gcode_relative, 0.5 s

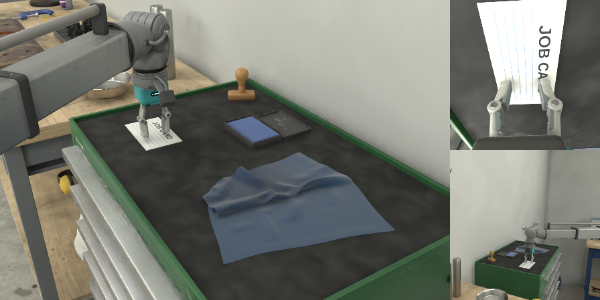R 594 -719 20, 0 -1 -100, -3 -100 1, 32. Camera -209 -405 448, 75 -44 -49, -51 -86 -1

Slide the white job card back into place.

G91 G1 X0.1 Y-0.1 Z-9.3
